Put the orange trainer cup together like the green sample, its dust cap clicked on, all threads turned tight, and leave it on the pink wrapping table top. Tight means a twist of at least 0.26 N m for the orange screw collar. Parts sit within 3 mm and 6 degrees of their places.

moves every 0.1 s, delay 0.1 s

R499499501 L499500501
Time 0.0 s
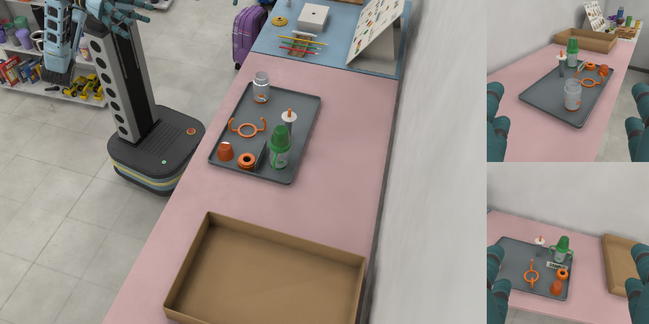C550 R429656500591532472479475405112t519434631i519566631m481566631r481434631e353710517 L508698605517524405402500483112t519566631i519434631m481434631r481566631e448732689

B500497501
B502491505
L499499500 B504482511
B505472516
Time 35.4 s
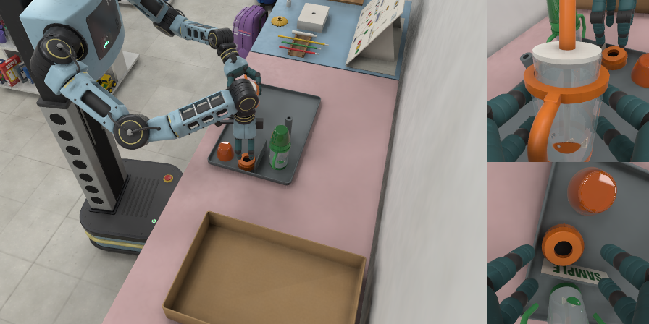C550 R501744465501600505514495599059t519462631i519538631m481538631r481462631e426703445 L504735515543545422410525465051t519533631i519465631m481467631r481532631e426725611

R502507500495522502500
R500504500497513501500
hold
hold
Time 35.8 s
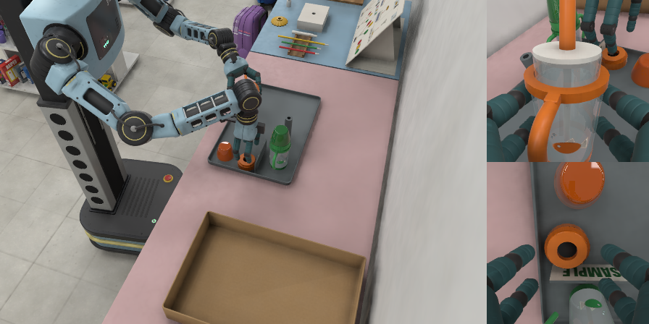C550 R501746465500600500533500594059t519462631i519538631m481538631r481462631e427703446 L504735515543545422410525465051t519533631i519465631m481467631r481532631e426725611

hold
hold
R499501500t500503500i500497500m500496500r500503500
R499504500i500495500m500494500r500506500
R499508501i500497500m500497500r500503500
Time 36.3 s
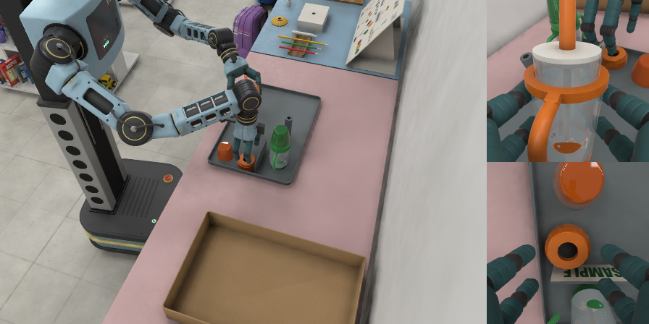C550 R501747465500600500534500594055t519464631i519536631m481536631r481464631e427703447 L504735515543545422410525465051t519533631i519465631m481467631r481532631e426725611

R499512501t500504499i500494499m500495499r500505499
R499516501t500501500i500500499m500500501r500499500
R499518501i500501500m500501500r500499500
R498517500
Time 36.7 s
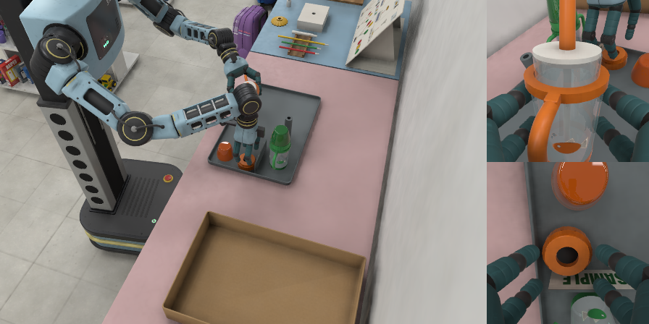C550 R501752465500600500534500594051t519466631i519533631m481534631r481466631e427704447 L504735515543545422410525465051t519533631i519465631m481467631r481532631e426725611

R498516500m500501500
R498512500
R499508500
R499504500
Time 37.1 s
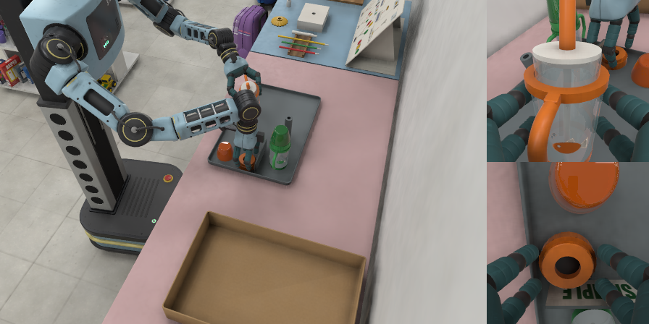C550 R501756465500600500534500594053t519466631i519535631m481535631r481466631e426705448 L504735515543545422410525465051t519533631i519465631m481467631r481532631e426725611

R499502501499501500500
hold
hold
R499499500500500500500
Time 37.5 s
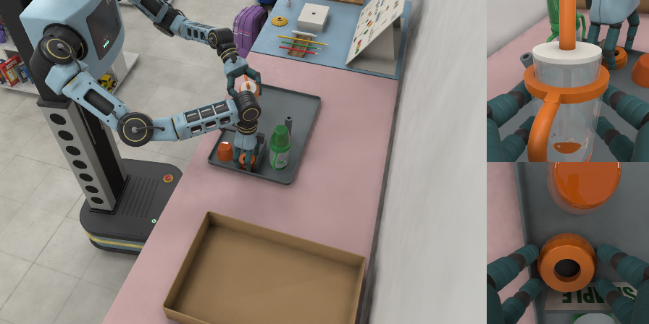C550 R501757465500600500534501594053t519466631i519535631m481535631r481466631e426705448 L504735515543545422410525465051t519533631i519465631m481467631r481532631e426725611

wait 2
Rt500505500i500495500m500495500r500505500
R499500500
Rt500505500i500495500m500495500r500505500
Rt500505500i500495500m500495500r500505500
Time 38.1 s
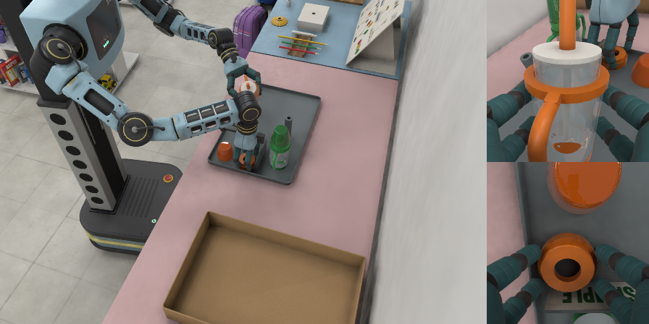C550 R501757465500600500534500594044t519470631i519531631m481531631r481470631e427705448 L504735515543545422410525465051t519533631i519465631m481467631r481532631e426725611

Rt500506500i500495500m500495500r500505500
Rt500501500i500495500m500495500r500505500
Ri500500499m500495500r500505500
Ri500501500m500494500r500505500
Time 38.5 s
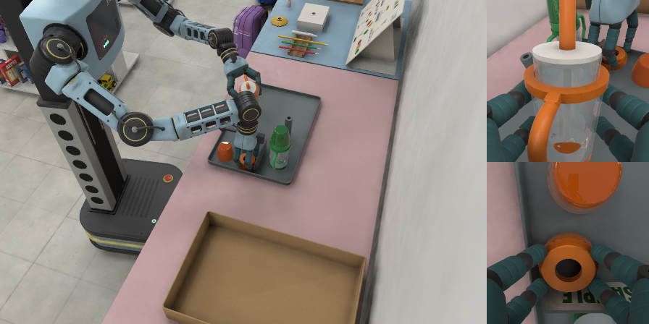C550 R501757465500600500534500594040t519472632i519529631m481527632r481474632e427705448 L504735515543545422410525465051t519533631i519465631m481467631r481532631e426725611

R498500502r500501500
R498500504t500504499i500495500m500495499r500505499
R499500507t500507498i500489498m500490497r500510497
R499500510t500510497i500485496m500486495r500516495
R500500511t500508498i500489497m500488496r500513496
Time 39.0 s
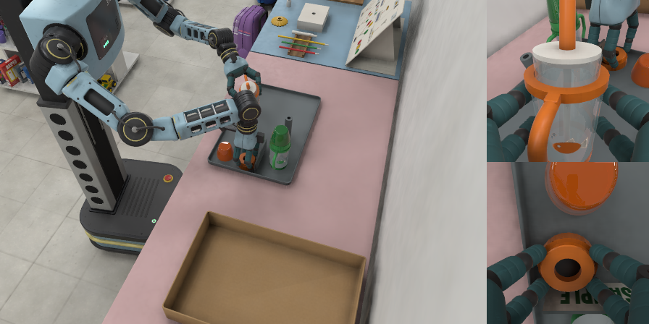C550 R501757466500600500534500594036t519474631i519526631m481525631r481474631e427705449 L503735515543545422410525465051t519533631i519465631m481467631r481532631e426725611

R500500512t500506499i500492498m500490497r500511497
R500499510m500491498r500510498
R499499508
Rt500507499i500491498m500490498r500511498
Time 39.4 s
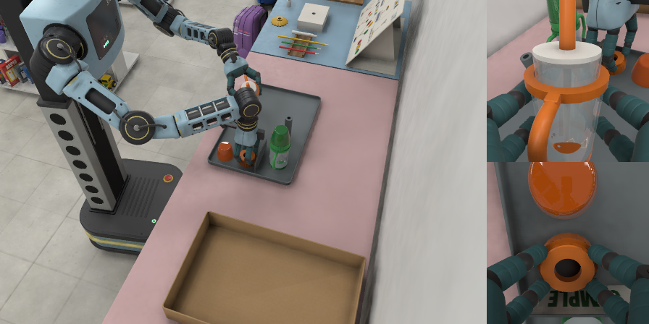C550 R502757469500600500534500594036t519474631i519526631m481525631r481475631e427705450 L504735515543545422410525465051t519533631i519465631m481467631r481532631e426725611

Rt500506499i500492498m500491498r500510497
hold
hold
Rt500504499i500494498m500493498r500507498
Rt500501500i500498500m500498500r500502500
